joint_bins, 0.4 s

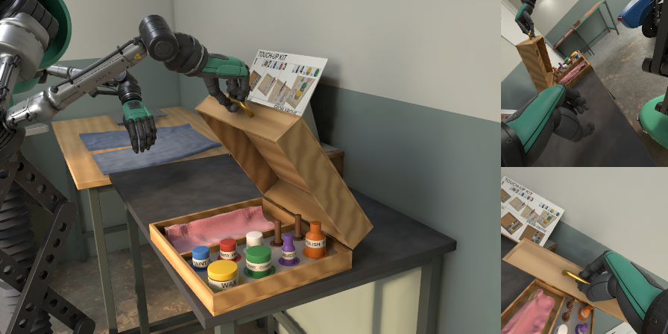R joints -47 30 83 115 92 -67 -18, 227 -595 325, 38 11 -92, 89 -30 34, 0, tips 16 43 123, 25 51 126, 5 43 120, -10 42 56, -22 42 51. L joints 61 24 -84 94 -82 55 124, 329 -102 134, -6 -13 -99, 39 91 -15, 27, tips 15 -26 124, 21 -68 125, 4 -67 125, -13 -68 121, -28 -70 109. Torso joints 386. Base. Camera -455 -1258 509, 70 64 -31, 66 -75 -3

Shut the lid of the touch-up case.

125 96 129 141 132 121 108 0 127 128 129 128 129 128 128 128 128 128 129 127 128 128 128 128 128 128 128 128 128 127 71 128 128 128 128 128 128 128 128 128 128 128 128 128 128 128 128 128 128 128
